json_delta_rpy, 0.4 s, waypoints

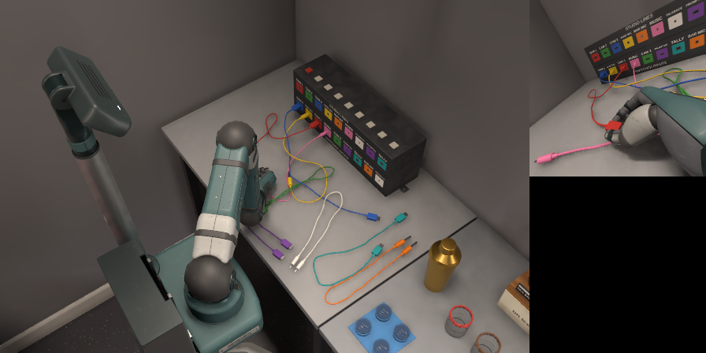R 423 433 11, 6 90 -44, 100 -7 0, 7, tips 15 31 124, 16 63 125, 7 44 69. Base. Camera -115 -640 1497, 29 55 -78, 84 -54 -6

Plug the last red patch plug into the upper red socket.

{"arm": {"position": {"x": 0.1, "y": 0.2, "z": 10.8}, "grip": 0.00, "thumb": {"thumb_x": 1.0, "thumb_y": 17.0, "thumb_z": -5.0}, "index": {"index_x": 2.0, "index_y": -17.4, "index_z": -6.0}, "middle": {"middle_x": 0.1, "middle_y": 0.1, "middle_z": -4.9}}}
